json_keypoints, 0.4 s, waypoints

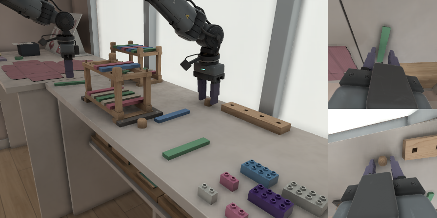R 500 -153 26, 10 0 -99, 0 -100 0, 44. L 203 354 47, 0 0 -100, -25 -97 0, 38. Base. Camera -133 -715 308, 58 73 -36, 79 -61 2
{"right": {"points": [487.9, -153.2, 145.2, 500.0, -121.3, 25.7, 499.8, -185.6, 25.8]}, "left": {"points": [203.0, 353.6, 166.9, 195.4, 325.4, 46.9, 209.9, 381.8, 46.9]}, "base": [0.0, 0.0, 0.000]}

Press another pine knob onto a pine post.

{"right": {"points": [486.9, -153.6, 136.1, 499.1, -121.8, 16.6, 498.9, -186.0, 16.7]}, "left": {"points": [203.0, 353.7, 167.0, 195.4, 325.5, 47.0, 209.9, 381.9, 47.0]}, "base": [0.0, 0.1, 0.000]}
